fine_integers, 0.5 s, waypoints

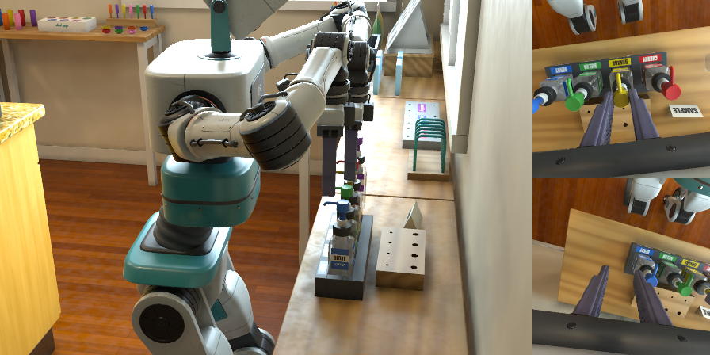R 303 -191 269, 0 0 -100, -5 100 0, 40. L 342 34 205, -1 0 -100, 5 100 0, 25. Base. Camera 350 -1473 815, -12 92 -38, 99 12 -2
30293,-19075,26905,754,-31385,7,3966,34186,3426,20537,-812,-31353,54,2488,0,0,0

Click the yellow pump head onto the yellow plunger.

30294,-19110,26860,751,-31381,4,3966,34130,3539,18755,-811,-31344,12,1591,2,-5,-1
